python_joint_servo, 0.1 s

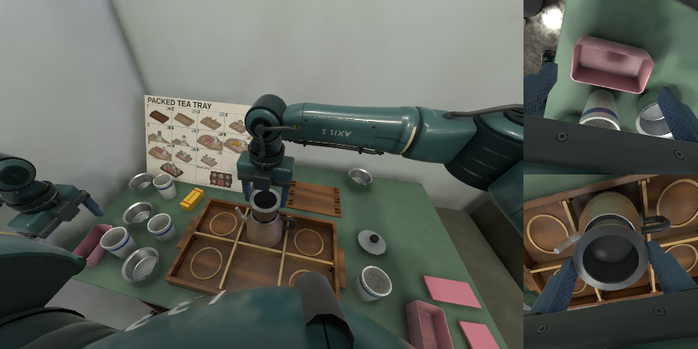R joints 94 2 -93 89 -86 87 86, 396 80 170, 0 0 -100, 1 -100 0, 75. L joints 53 112 -78 116 93 -63 -78, 242 523 91, 0 0 -100, 99 14 0, 109. Torso joints 374. Base. Camera 110 19 527, 71 17 -69, 24 -97 0
right.servo_j([1.643, 0.030, -1.621, 1.551, -1.497, 1.525, 1.506])
right.gripper.move(0.075)
left.servo_j([0.924, 1.962, -1.368, 2.020, 1.619, -1.107, -1.355])
left.gripper.move(0.109)
torso.move(0.374)
base.move(0.000, 0.000, 0.000)

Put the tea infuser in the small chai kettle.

right.servo_j([1.595, 0.029, -1.663, 1.550, -1.546, 1.478, 1.508])
right.gripper.move(0.071)
